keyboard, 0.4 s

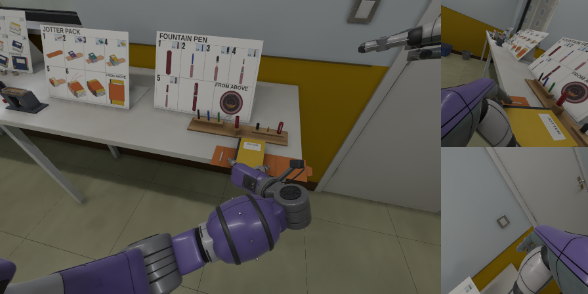R 275 112 350, -47 40 79, 86 0 51, 70, tips 15 -12 123, 15 101 125, 6 44 76, -10 40 68. L 82 473 386, 18 57 80, 97 2 -23, 71, tips 16 12 123, 16 -103 125, 6 -44 74, -10 -40 66. Base. Head 14 46. Camera 511, 0 72 70, 100 0 0

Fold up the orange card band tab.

R> d6 f34 s2 k1 q6 l1 x12 thumb 0 10 1 index 0 -9 2 middle 0 0 -1 L> a2 r26 s6 e2 x1
